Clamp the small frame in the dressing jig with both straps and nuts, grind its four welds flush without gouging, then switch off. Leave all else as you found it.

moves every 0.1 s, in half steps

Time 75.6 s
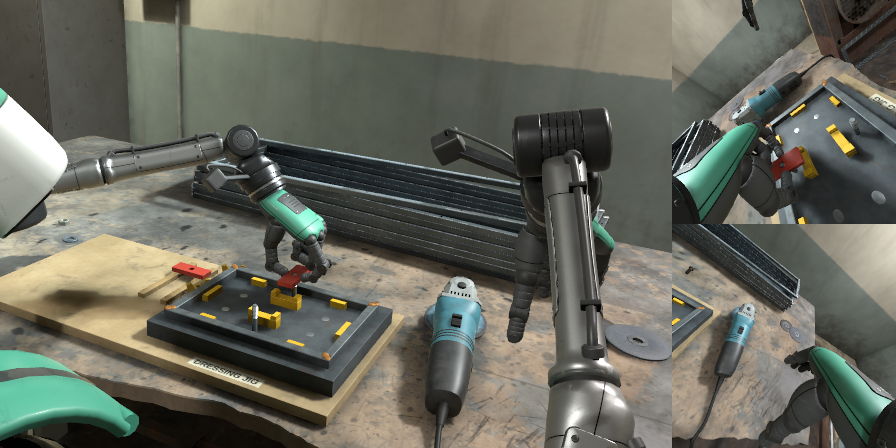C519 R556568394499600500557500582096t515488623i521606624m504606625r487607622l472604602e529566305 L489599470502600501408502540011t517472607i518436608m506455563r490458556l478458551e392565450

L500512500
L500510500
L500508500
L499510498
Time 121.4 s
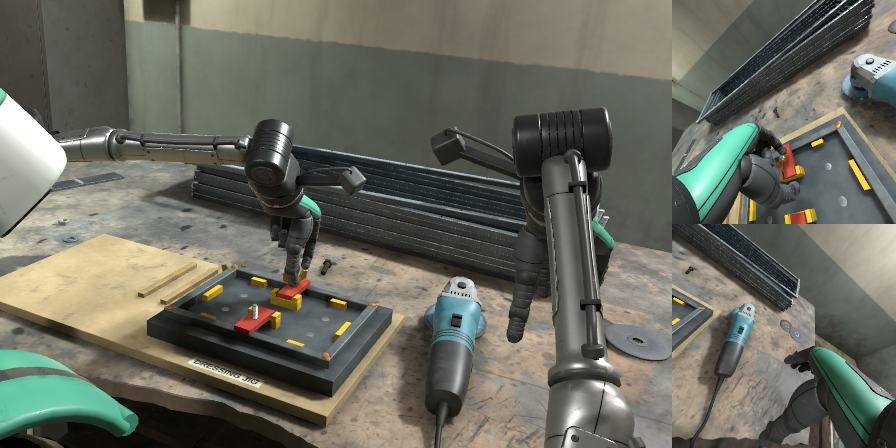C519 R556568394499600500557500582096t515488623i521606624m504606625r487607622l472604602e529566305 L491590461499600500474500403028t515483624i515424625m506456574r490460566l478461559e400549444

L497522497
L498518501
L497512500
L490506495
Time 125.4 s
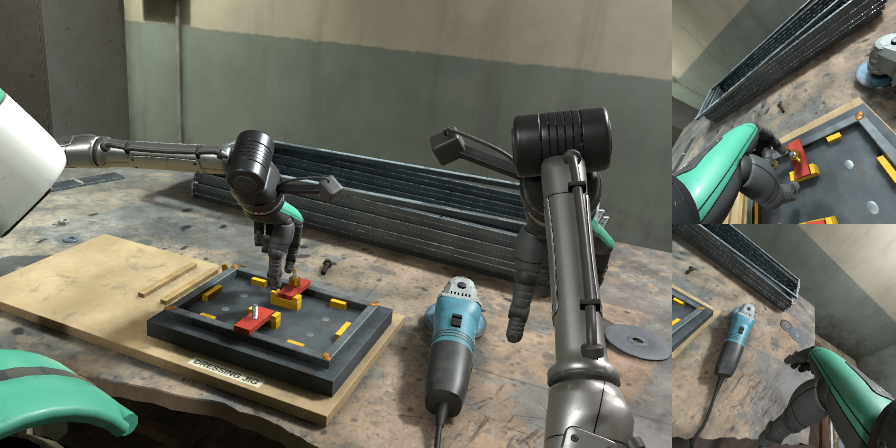C519 R556568394500600500557500582096t515488623i521606624m504606625r487607622l472604602e529566305 L485595467499600500474500403029t515482624i514421625m506456574r490460566l478461559e393551448

L510500502
L521500503i501499500
L527498498i501501500
L528498489
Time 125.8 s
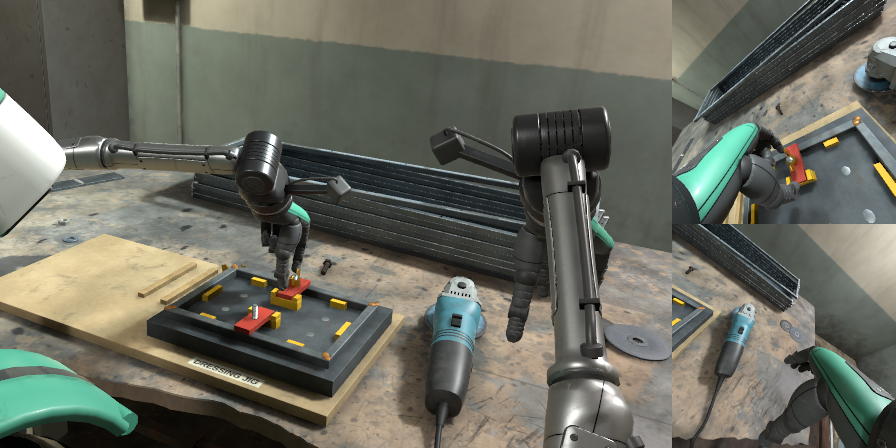C519 R556568394500600500557500582096t515488623i521606624m504606625r487607622l472604602e529566305 L488595468499600500475500403030t515482624i514419625m506456574r490460566l478461559e396552446

L523498481i502503500e519496489
L517498477e515492490
L511498472i502504500
L504500471i501505500
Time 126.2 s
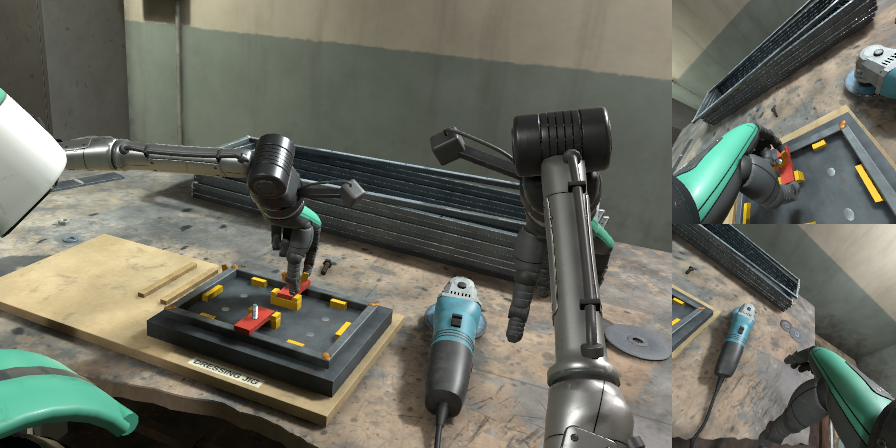C519 R556568394500600500557500582096t515488623i521606624m504606625r487607622l472604602e529566305 L492595464499600500475500403030t515483624i515420625m506456574r490460566l478461559e400551444

L495500470i501506500
L489500472i501507500
L482500479i500507500
L476498487i500507500
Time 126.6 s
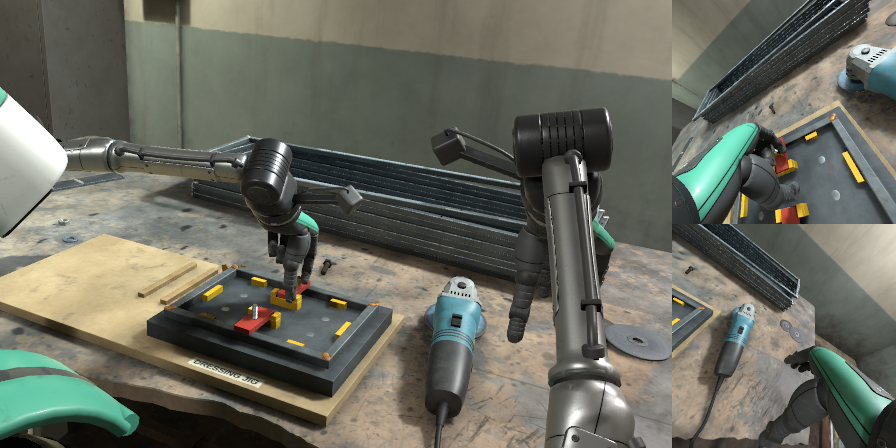C519 R556568394499600500557500582096t515488623i521606624m504606625r487607622l472604602e529566305 L490595459500600500474500403028t515483624i516422626m506456574r490460566l478461559e399551445

L472498498i499506500
L473500505
L475500514
L478500521
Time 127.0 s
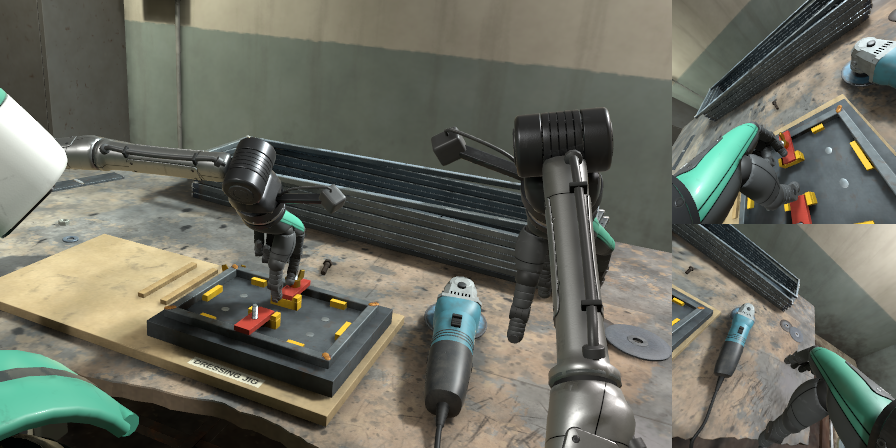C519 R556568394499600500557500582096t515488623i521606624m504606625r487607622l472604602e529566305 L485595459500600500474500403026t515483624i516428626m506456574r490460566l478461559e394551447

L484500527i499499499
L491500529i498497500
L500500531i498494500e497498500
L508500530i498492500e503496497
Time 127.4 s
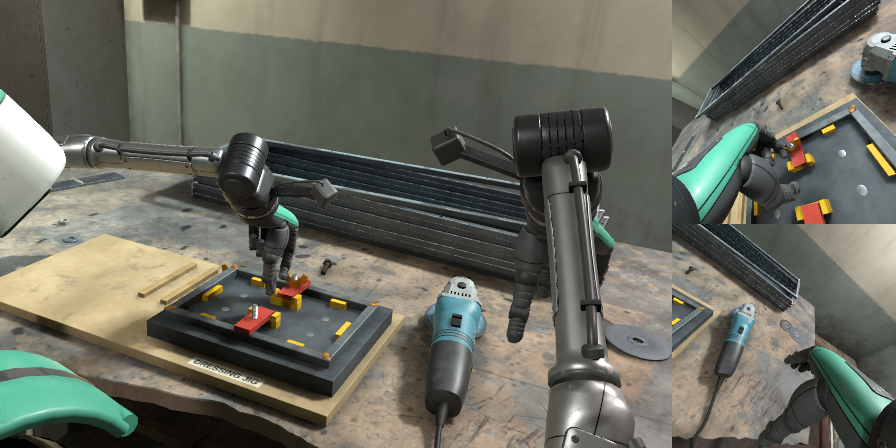C519 R556568394499600500557500582096t515488623i521606624m504606625r487607622l472604602e529566305 L483595464500600500474500403024t515482624i515431625m506456574r490460566l478461559e392551448

L515502524500500500500i499491500
L523502517i499491501
L526500509i500491501
L527500498
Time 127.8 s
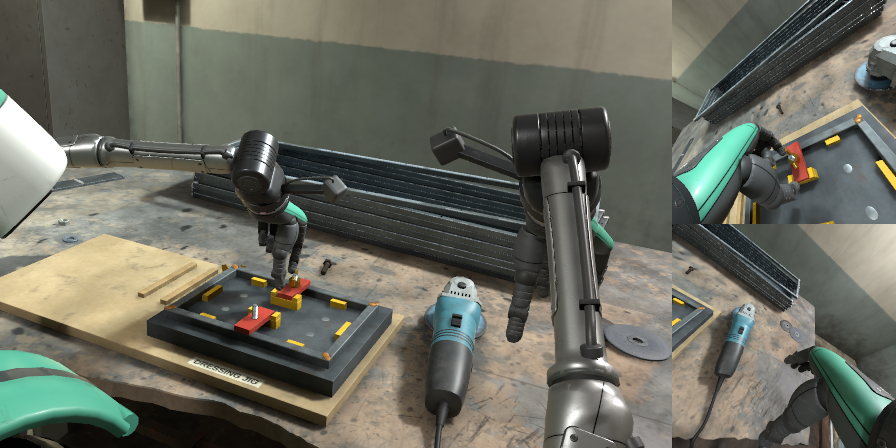C519 R556568394500600500557500583096t515488623i521606624m504606625r487607622l472604602e529566305 L487595468499600500474499403028t515482624i514423625m506456574r490460566l478461559e395551447

L525500486
L523500481
L516500476i501500500
L511500472i502502500
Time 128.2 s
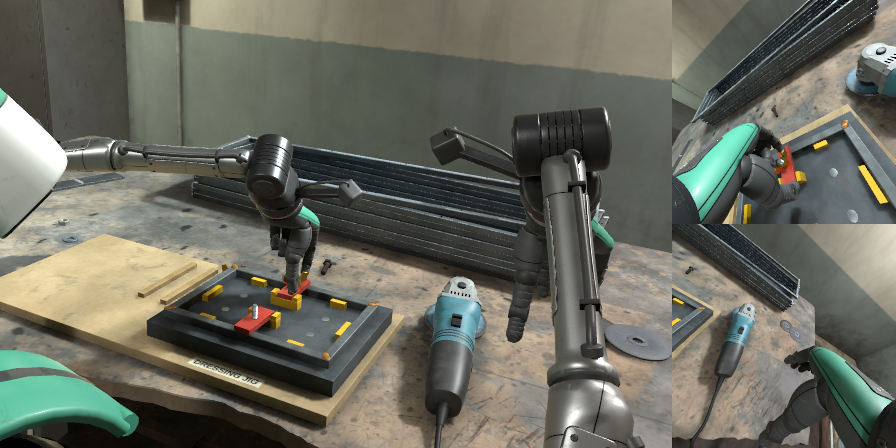C519 R556568394500600500557500582096t515488623i521606624m504606625r487607622l472604602e529566305 L491595465500600500474500403030t515482624i514418625m506456574r490460566l478461559e400552445

L501498470i502504500
L495498470i502506500
L488498474i501508500
L480500480i501509500
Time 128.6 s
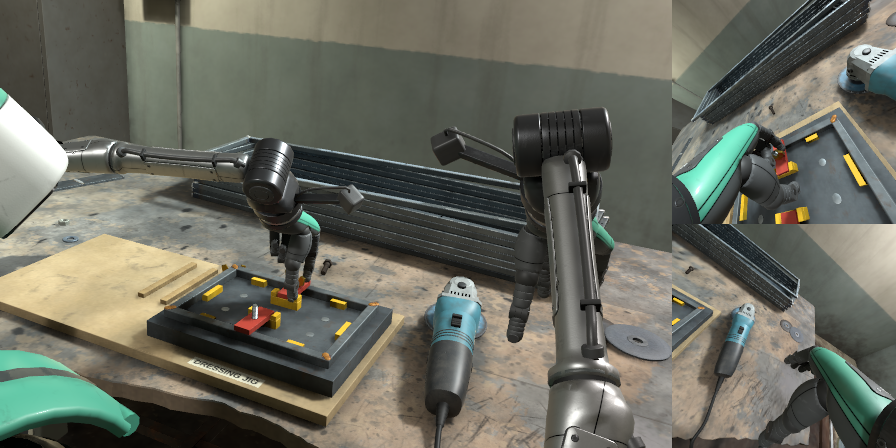C519 R556568394499600500557500582096t515488623i521606624m504606625r487607622l472604602e529566305 L491595459500600500474500403031t515483624i515418625m506456574r490460566l478461559e399551445

L475500490i500510500e478492508
L472500498i500509500
L472498508
L475498514
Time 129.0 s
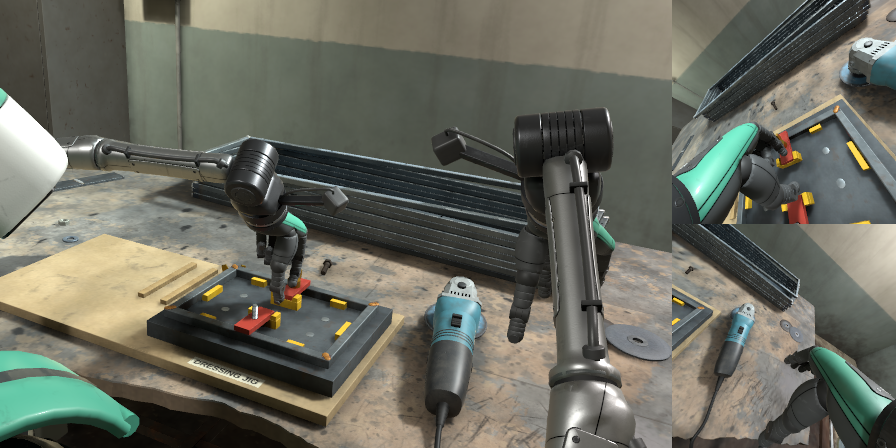C519 R556568394499600500557500582096t515488623i521606624m504606625r487607622l472604602e529566305 L486595458500600500474500404026t515483624i516427626m506456574r490460566l478461559e395550447

L483498511i499501499
Li499499499
Li498496500
Li498495500
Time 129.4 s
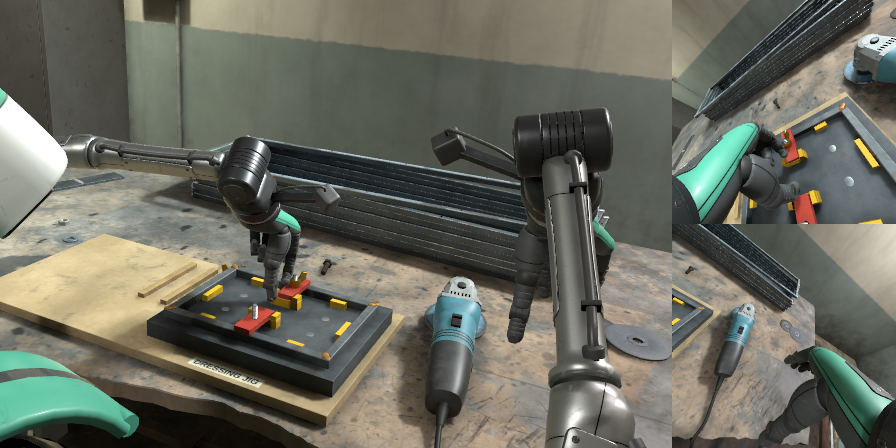C519 R556568394499600500557500582096t515488623i521606624m504606625r487607622l472604602e529566305 L484595460500600500474500404024t515482624i516430625m506456574r490460566l478461559e393550447

L498500504i498494500
L496500511i498493500
L493498516i498493501
L493498522i499492501
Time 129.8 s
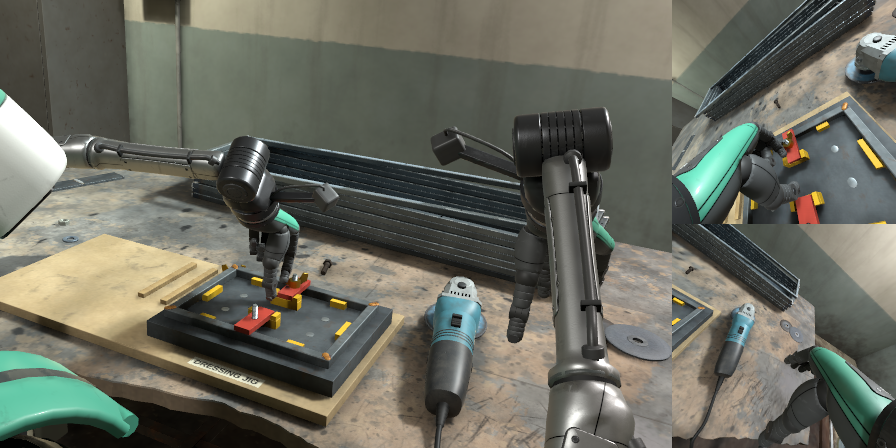C519 R556568394499600500557500582096t515488623i521606624m504606625r487607622l472604602e529566305 L484595461500600500474500404025t515482624i515428625m506456574r490460566l478461559e392551448

L495500522i499491501
L497500518i499490501
Li498488501
Li498486501
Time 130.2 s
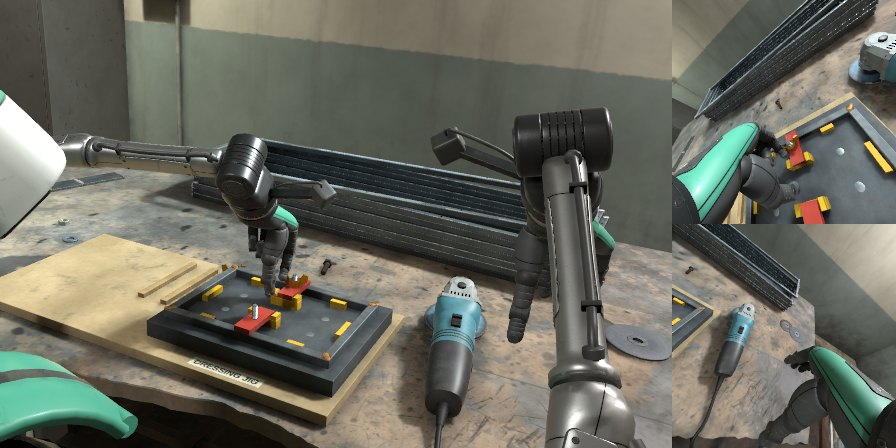C519 R556568394499600500557500582096t515488623i521606624m504606625r487607622l472604602e529566305 L483595463500600500473500404024t515482624i516430625m506456574r490460566l478461559e391551448

Li498485500
Li498484500
Lt500497500i499496501
L497498505500496500500t500492500i499505501
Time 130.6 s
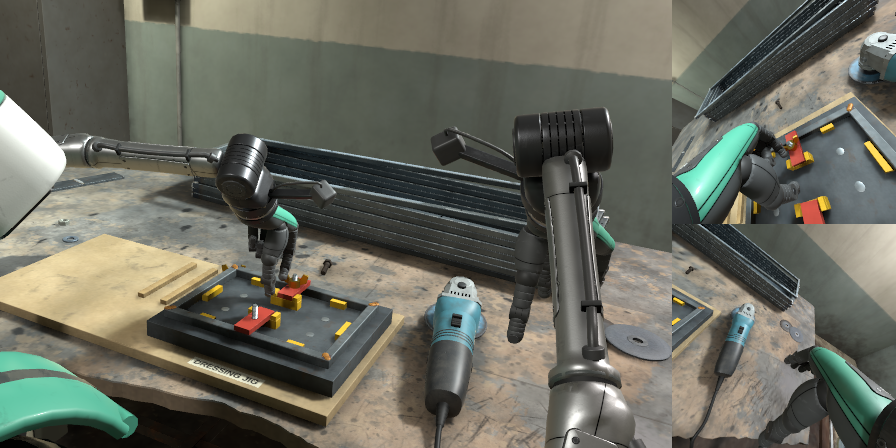C519 R556568394499600500557500582096t515488623i521606624m504606625r487607622l472604602e529566305 L483595463500600500473500404024t515482624i515429625m506456574r490460566l478461559e391551448

L497496503t500488500i500508501
L499486498t500489500i500505500
L502478499502502499500t500501500i500503499
L509478511502516499500t500496499i501508498m500500499r500500499
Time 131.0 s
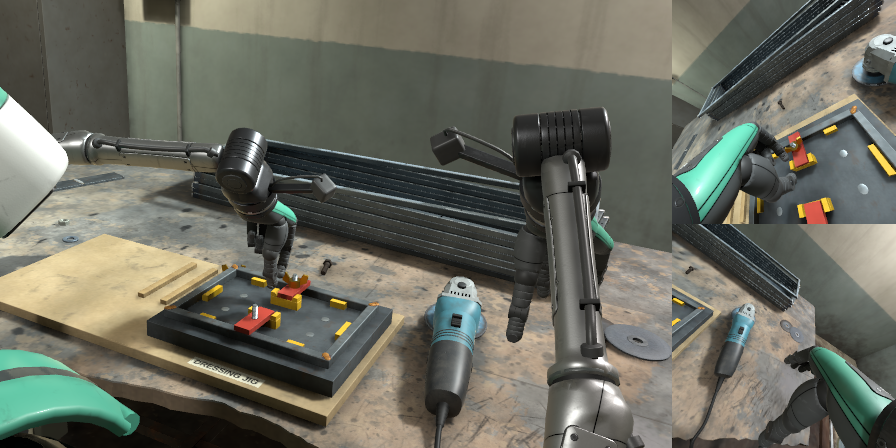C519 R556568394499600500556500583096t515488623i521606624m504606625r487607622l472604602e529566305 L483593463500600500474500403010t515471624i515436625m506456574r490460566l478461559e391550448

L518486524500534500500t500499500i500502500m499500500r500500501
L524494532499550498500t500497500m499500500e482504507
L526498533499558498500t500501500i500499500m500500501r500500501
L522498529502552499500t500493498i501507498m500500499r500500498l501500499
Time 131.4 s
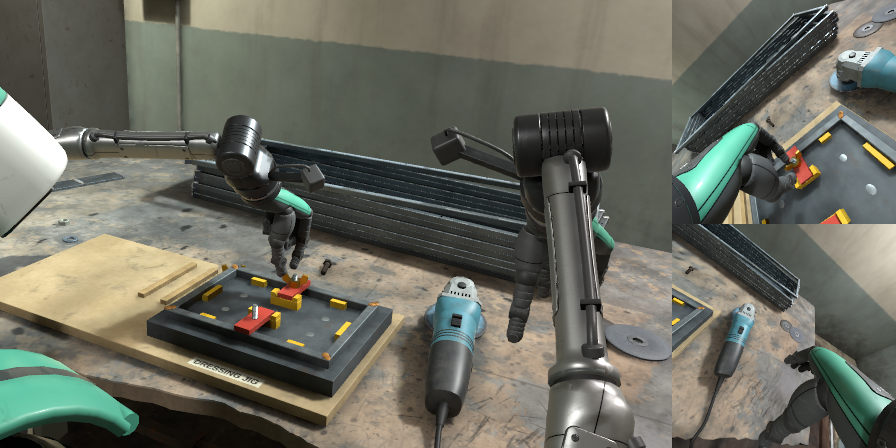C519 R556568394499600500557500582096t515488623i521606624m504606625r487607622l472604602e529566305 L487591469500600500446499416008t515470624i516439625m506456574r490460566l478461559e389551449

L515498521502540499500t500499500i500499500m501500500r500500499l501500501
L509498511500522497500t500498500i500501500l501500500
Lt501493498i501506498m500500498r500500498l500500499
L500500500t501486496i502514495m500500497r500500497l500500497
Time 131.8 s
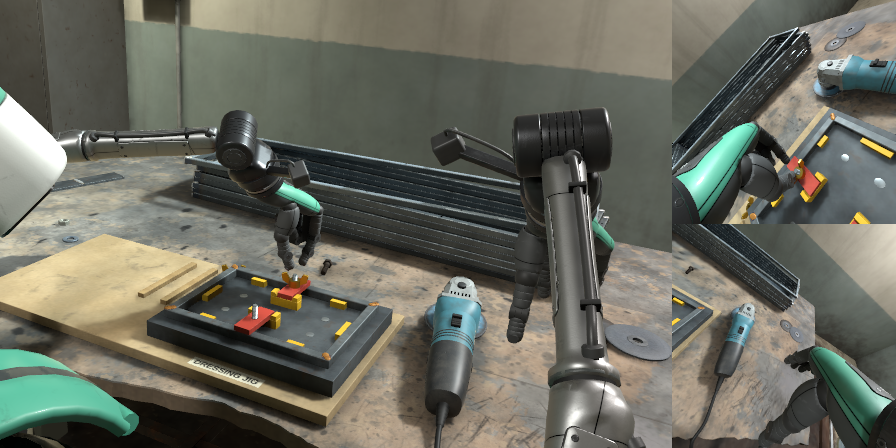C519 R556568394499600500557500582096t515488623i521606624m504606625r487607622l472604602e529566305 L490591472500600500431500428002t515466623i516442624m507456574r490460565l479461559e388553450

L499500498500500500500t501487496i502513495m500500497
Lt499507503i498490503m500500502r500500502l500500502
Lm500500502r500500502l500500502
hold
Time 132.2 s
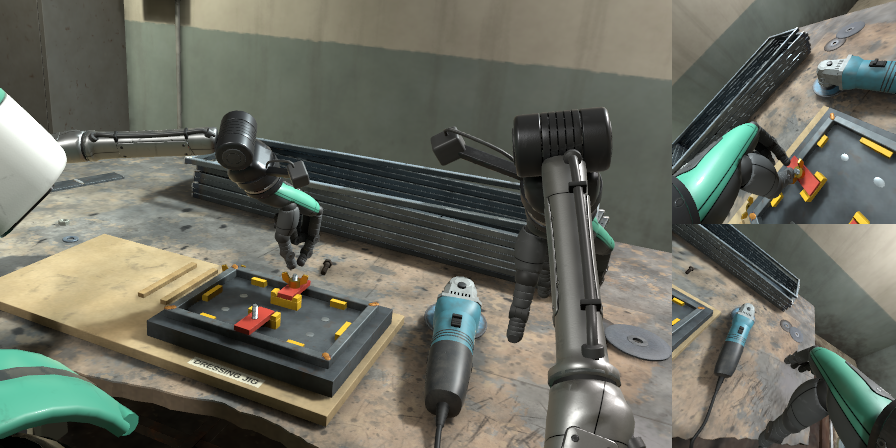C519 R556568394499600500557500582096t515488623i521606624m504606625r487607622l472604602e529566305 L490591472500600500431500428001t515465624i516442625m507456573r490460565l479461559e387553450

Lm500500501r500500501l500500501
Li500499500
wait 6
L499508493
L498520488501502502500
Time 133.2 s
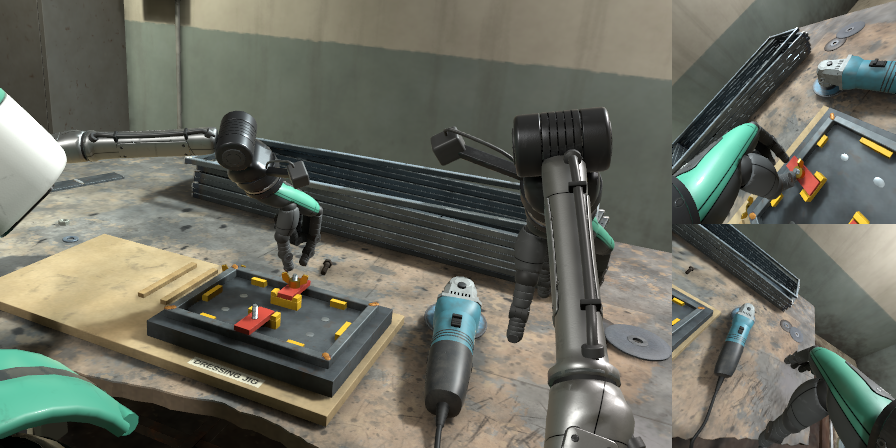C519 R556568394499600500557500582096t515488623i521606624m504606625r487607622l472604602e529566305 L490591471500600500431500428006t515468625i516438625m507456574r490460566l479461560e387554450

L498524491
L499520496500506500500
L499512498499534498500
L500504500500564500500
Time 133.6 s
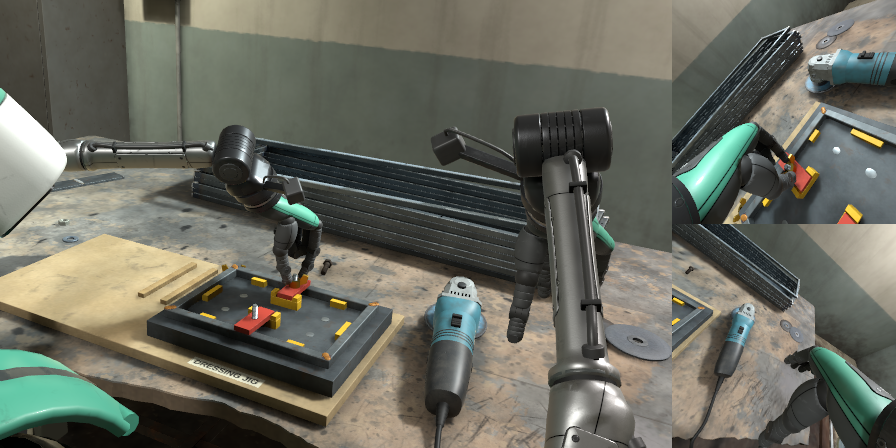C519 R556568394499600500557500582096t515488623i521606624m504606625r487607622l472604602e529566305 L489596470500600500424500435006t515468625i516438625m507456574r490460566l479461560e386556451

L498498501500582500500e481526508
L498498501499582498500
L500498500499572498500i500501500
L502498499500558500500
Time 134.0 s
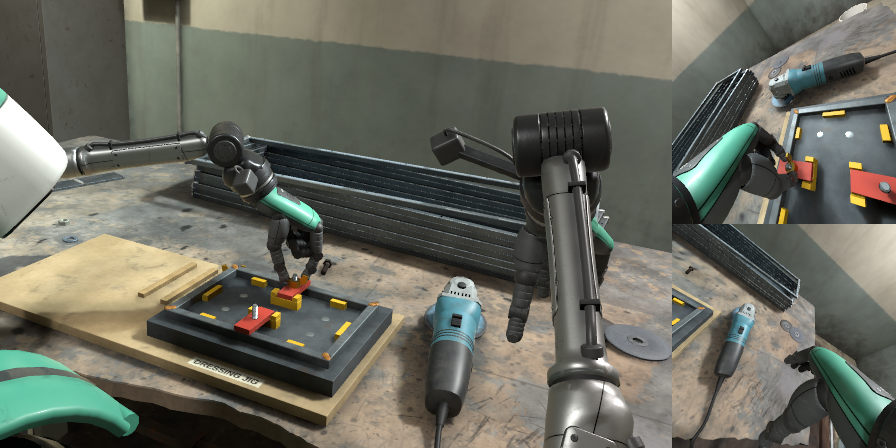C519 R556568394500600500557500582096t515488623i521606624m504606625r487607622l472604602e529566305 L489596471500600500401499484008t518469625i515436626m507456574r490460566l479461560e384562452

L502498496502550499500t496499499i500503500
L499498496502546499500t495499499e522508495
L499498496500546500500t494499499i501504500
L500498497500546500500t493498499i501504499
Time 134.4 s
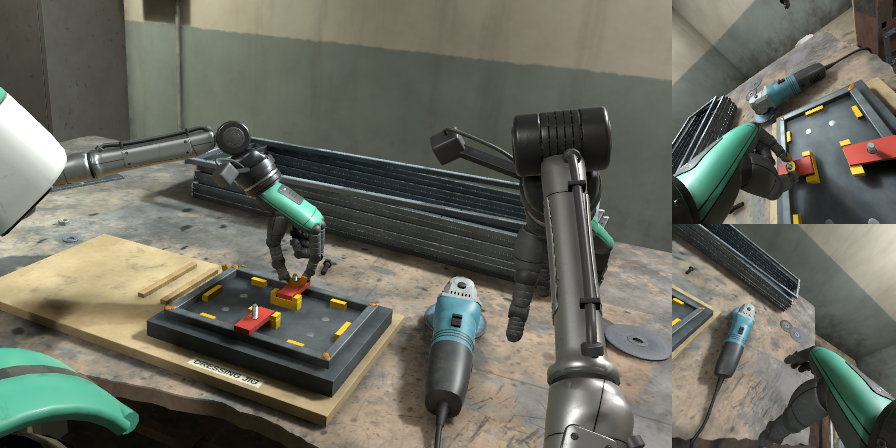C519 R556568394500600500557500583096t515488623i521606624m504606625r487607622l472604602e529566305 L489596471500600500402500517008t519469625i515436626m507456574r490460566l479461560e389564451

L500500494500546500500t492498499i501505499
L499498496500544500500t491498499
L499498496501546502500t490497499i501505499
L499498496501544502500i501506498
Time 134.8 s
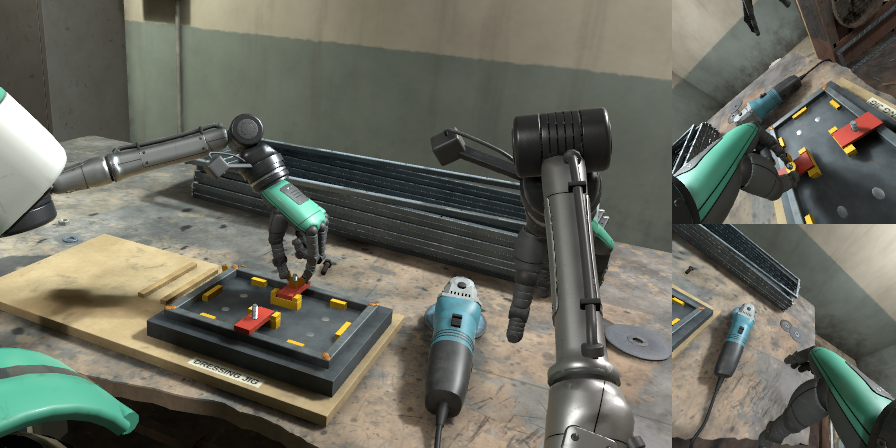C519 R556569394500600500557500582096t515488623i521606624m504606625r487607622l472604602e529566305 L489596471500600500411501546008t520469625i515436626m507456574r490460566l479461560e397565448

L498498494501530502500t488497499
Lt486496498i501507498
L498498494i501507498
Lt484496498
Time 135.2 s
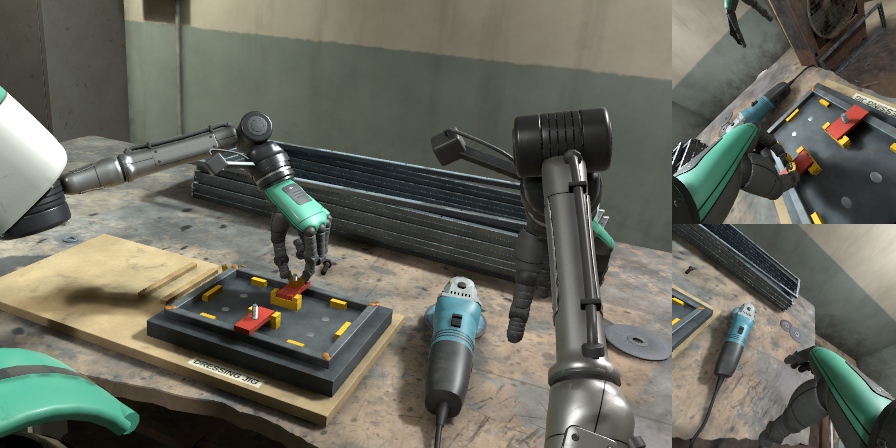C519 R556569394499600500557500582096t515488623i521606624m504606625r487607622l472604602e529566305 L490596471500600500417500556008t520469625i515436626m507456574r490460566l479461560e402564446

L499498498500500500500t483496497
Lt483495497i502508498
Lt482494497
Lt481494497
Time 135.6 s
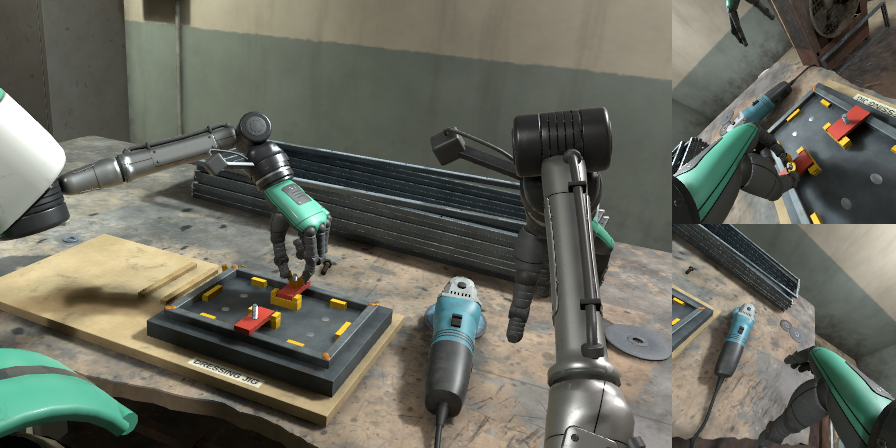C519 R556568394499600500557500582096t515488623i521606624m504606625r487607622l472604602e529566305 L490596471501600500417501555008t520470625i515437626m507456574r490460566l479461560e401564446

L499498498500502500500t480497496i501506497
L497498497501478502500t479503496i501500497
L499498496501446502500t478510496i501492498
L497496497500426500500t479513496i501489499
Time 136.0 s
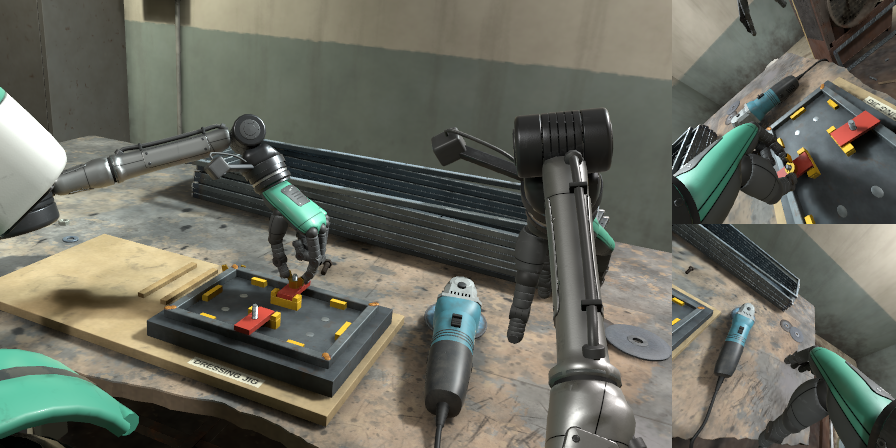C519 R556569394499600500557500582096t515488623i521606624m504606625r487607622l472604602e529566305 L489596470499600500408499539012t514472623i515435624m507456574r490460566l479461560e395566449

L497494500500422500500t483513497i501489500e437486522
L500490503500444500500t492509498i500493501
L502482499t511502503i499497502
L500472500t516499504
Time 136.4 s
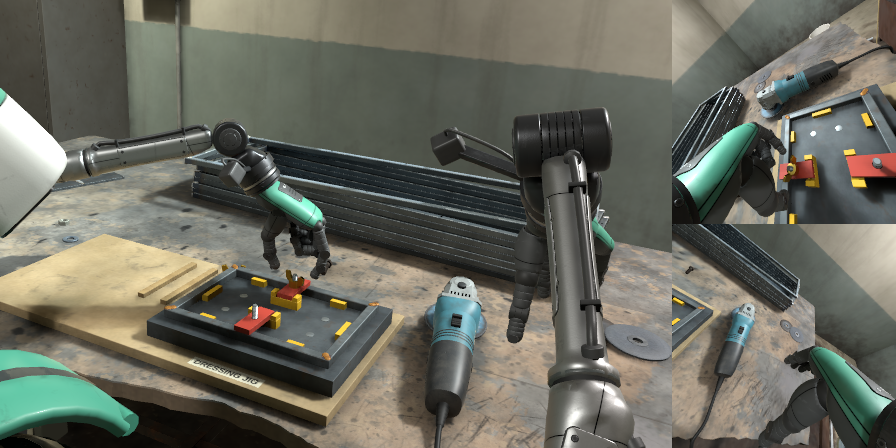C519 R556568394499600500557500582096t515488623i521606624m504606625r487607622l472604602e529566305 L489594470500600500400500500031t500486621i516423625m507456574r490460566l479461560e386563452

L499468498500500500500t515497503
L495476497499490498500
L486488493500476500500
L478496490500462500500
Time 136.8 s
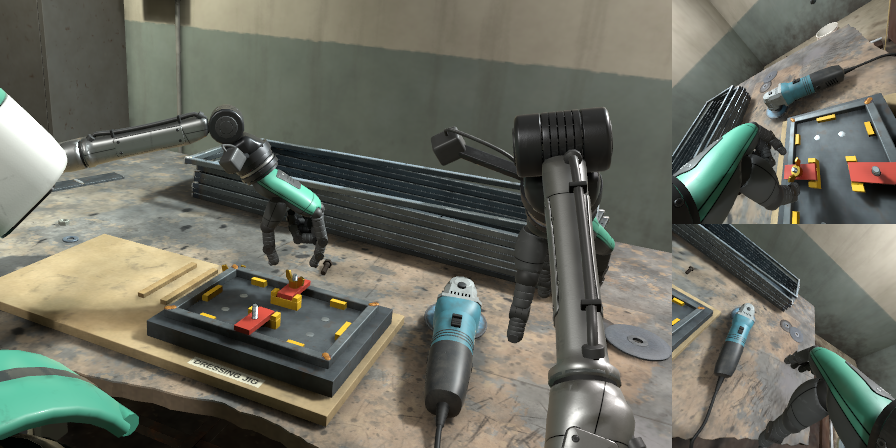C519 R556568394499600500557500582096t515488623i521606624m504606625r487607622l472604602e529566305 L488589469500600500400500493029t515483624i515423626m507456574r490460566l479461560e385561452

L473498486500452500500
L470500486500448500500e461478504
L470500486498448501500
L474500485498452501500
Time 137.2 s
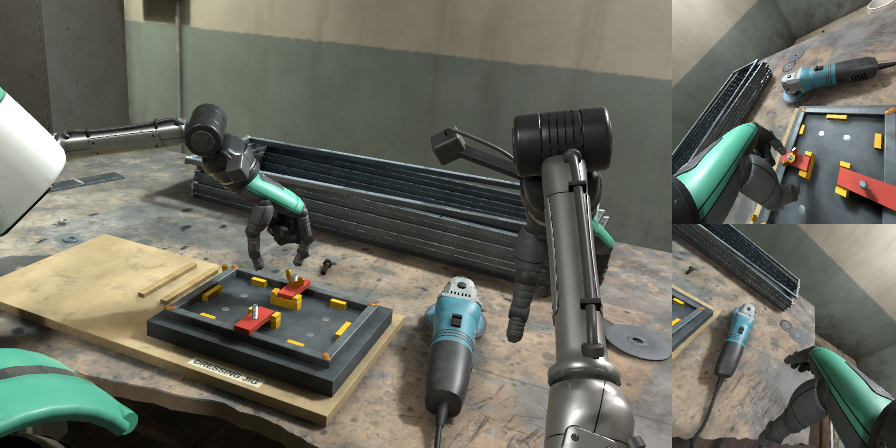C519 R556568394499600500557500583096t515488623i521606624m504606625r487607622l472604602e529566305 L482589467500600500409500458029t515483624i515423626m507456574r490460566l479461560e377557453

L480506488500458500500
L486518493500472500500
L492532497
L496530498
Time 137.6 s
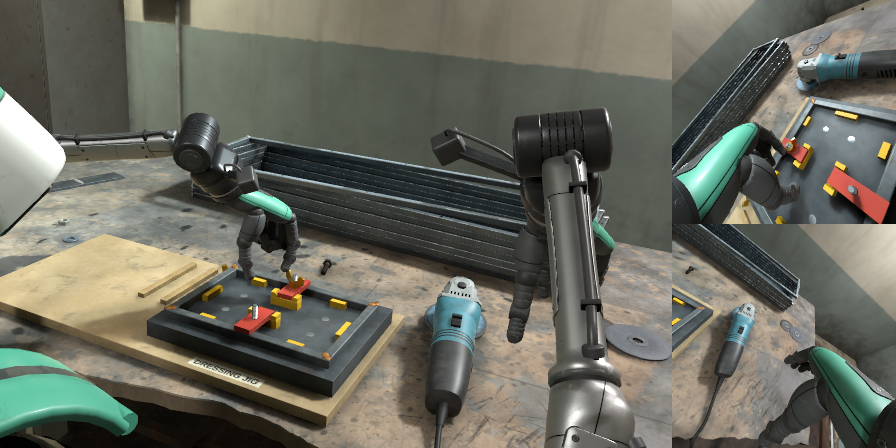C519 R556568394499600500557500582096t515488623i521606624m504606625r487607622l472604602e529566305 L479593465500600500420500440029t515483624i515423626m507456574r490460566l479461560e375557453

hold
hold
L502498499
L502500506
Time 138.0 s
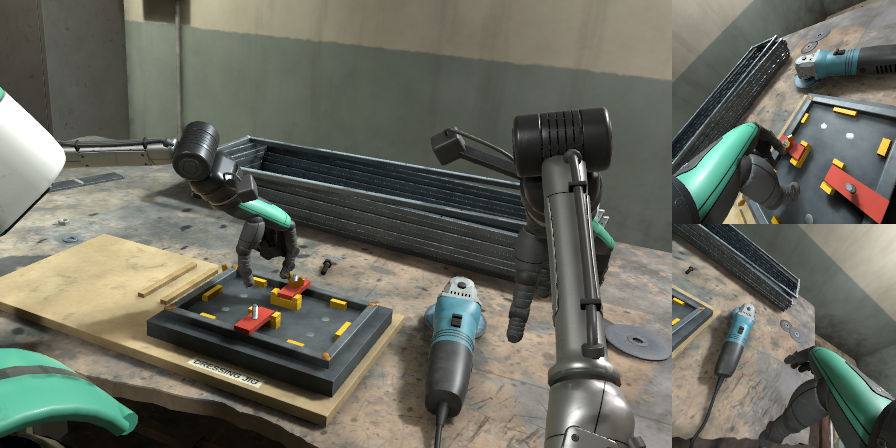C519 R556568394500600500557500582096t515488623i521606624m504606625r487607622l472604602e529566305 L479595465500600500420500440029t515483624i515423626m507456574r490460566l479461560e375558453

L502500514
L503498519
L507498518
L510500518
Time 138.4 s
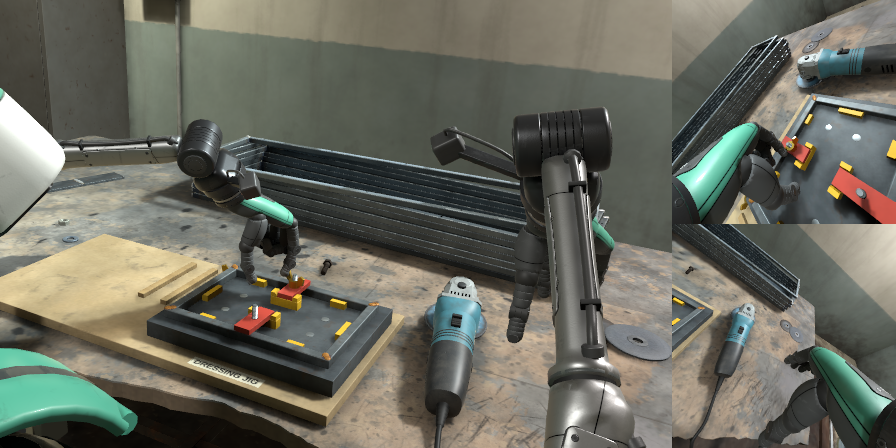C519 R556568394500600500557500582096t515488623i521606624m504606625r487607622l472604602e529566305 L480594468500600500419500441026t515483624i516429625m507456574r490460566l479461560e376558453

L513500518i499494500
L516500515i498490500e516492497
L519502513i497486501
L521502509i497481502
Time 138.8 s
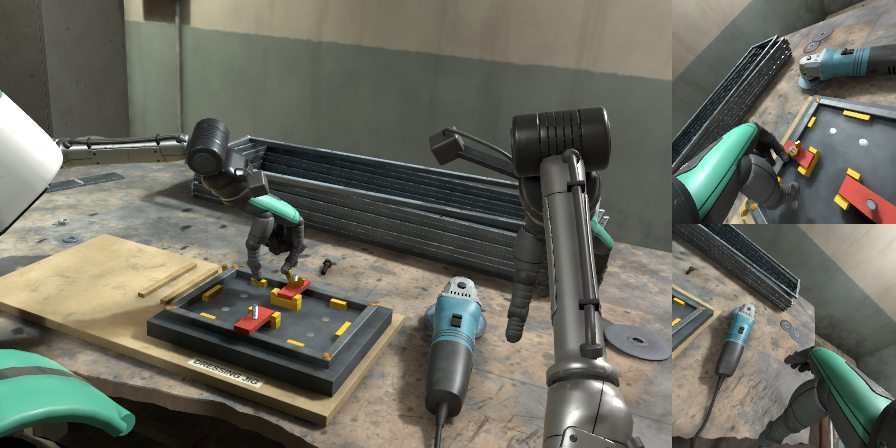C519 R556568394500600500557500583096t515488623i521606624m504606625r487607622l472604602e529566305 L482594470500600500419499441020t515483624i517439622m507456574r490460566l479461560e378557453

L522500507i497475503
L520500504i497470503
Li497465504
Li497460503
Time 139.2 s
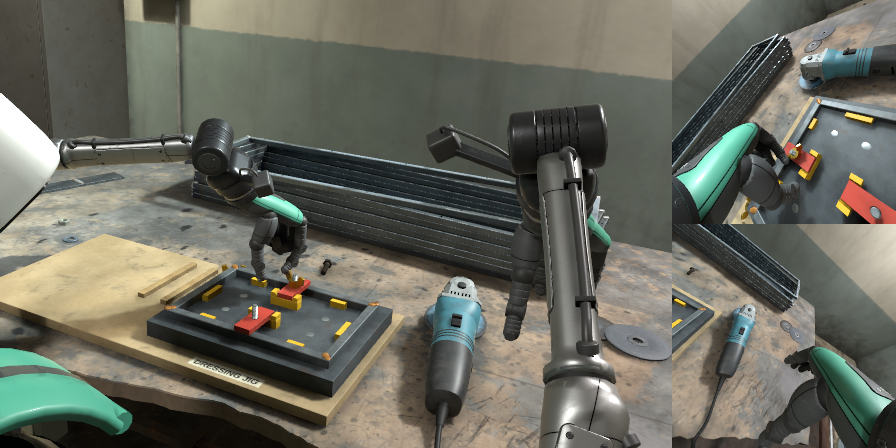C519 R555568394500600500556500583096t515488623i521606624m504606625r487607622l472604602e528566305 L483594470499600500420499440019t515483624i516443621m507456574r490460566l479461560e380557452

Li497457502
Li497453501
Li498450499
Lt500495500i497475505
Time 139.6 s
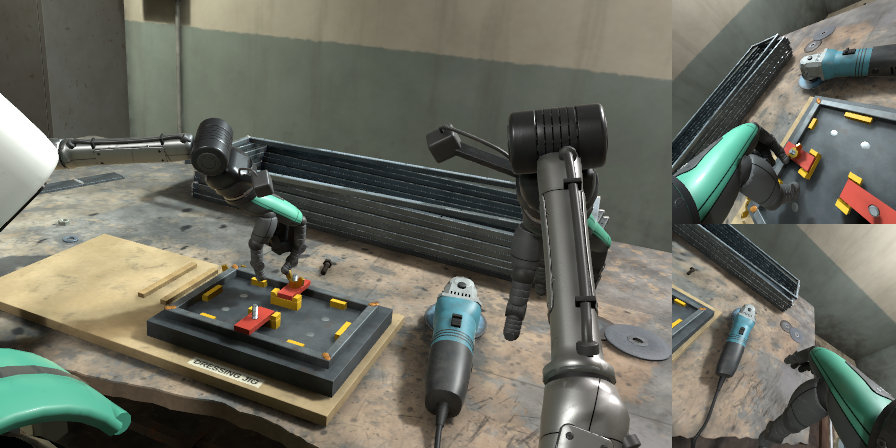C519 R555568394500600500556500583096t515488623i521606624m504606625r487607622l472604602e529566305 L483594470499600500420499440019t515483624i516441622m507456574r490460566l479461560e380557452

L519500507t500489500i498491504
L519496510502502496500t500486500i499494503
L515488505t500497500i499492503
L510478502502498499500t500494499i499496502m500500499r500500499l500500499
